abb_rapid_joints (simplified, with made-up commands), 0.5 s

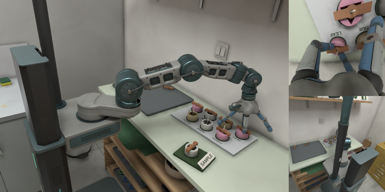R joints 45 -18 66 40 8 68 -69, 669 -395 66, 6 -9 -99, 82 57 0, 29, tips 0 -24 157, 117 0 145, 0 23 158, -111 0 148. Torso joints 590. Base. Camera -273 -868 713, 51 72 -47, 82 -57 3
MoveAbsJ [45.0,-18.1,66.5,40.1,8.0,67.6,-69.5], v10, fine, tool0;
g_MoveTo 28.6;
Set_thumb [0.0,-24.1,157.5];
Set_index [116.6,0.0,144.7];
Set_middle [0.0,23.5,157.7];
Set_ring [-111.5,0.0,147.6];
Set_torso [589.7];
Set_base [0.0,0.0,0.0];

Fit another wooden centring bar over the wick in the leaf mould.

MoveAbsJ [43.6,-17.0,62.8,39.3,10.0,72.1,-71.3], v80, fine, tool0;
g_MoveTo 33.8;
Set_thumb [0.0,-24.6,157.8];
Set_index [121.6,0.0,140.7];
Set_middle [0.0,26.6,158.2];
Set_ring [-119.5,0.0,141.6];
Set_base [0.2,0.0,0.0];
